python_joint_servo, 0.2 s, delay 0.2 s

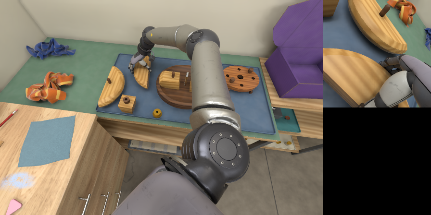R joints 102 53 45 58 145 53 118, 553 -349 40, -18 -7 -98, 69 70 -18, 79, tips 15 -13 102, 18 78 106, 4 79 105, -10 80 102. Torso joints 752. Base. Head -45 61. Camera 98 -49 607, 34 -34 -87, -71 -70 0
arm.servo_j([1.773, 0.918, 0.789, 1.012, 2.535, 0.916, 2.059])
arm.gripper.move(0.079)
arm.move_thumb(0.015, -0.013, 0.102)
arm.move_index(0.018, 0.078, 0.106)
arm.move_middle(0.004, 0.079, 0.105)
arm.move_ring(-0.010, 0.080, 0.102)
torso.move(0.752)
base.move(0.000, 0.000, 0.000)
head.move(-0.789, 1.061)

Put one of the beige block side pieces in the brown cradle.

arm.servo_j([1.816, 0.928, 0.779, 1.032, 2.518, 0.936, 2.082])
arm.gripper.move(0.064)
arm.move_thumb(0.011, -0.003, 0.103)
arm.move_index(0.018, 0.061, 0.106)
arm.move_middle(0.004, 0.067, 0.104)
arm.move_ring(-0.011, 0.074, 0.103)
head.move(-0.787, 1.061)
